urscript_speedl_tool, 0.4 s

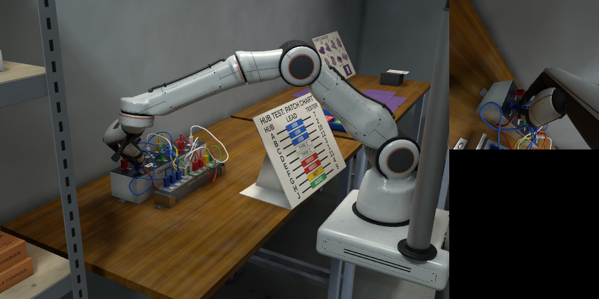R -262 561 1373, 28 81 51, -81 -8 57, 0, tips 21 51 176, 24 77 177, 10 64 89, -14 60 79, -31 60 72. Base. Camera 1560, 0 36 93, 100 -1 0

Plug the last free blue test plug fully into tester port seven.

speedl(in_tool([-0.005, 0.001, 0.004, 0.06, 0.66, 0.02]), a=5)
rq_move(255)
set_thumb([-0.004, 0.007, -0.002])
set_index([0.000, 0.000, 0.000])
set_middle([0.000, 0.000, 0.000])
set_ring([0.000, 0.000, 0.000])
set_little([0.000, 0.000, 0.000])
set_base([0.000, 0.000, 0.000])
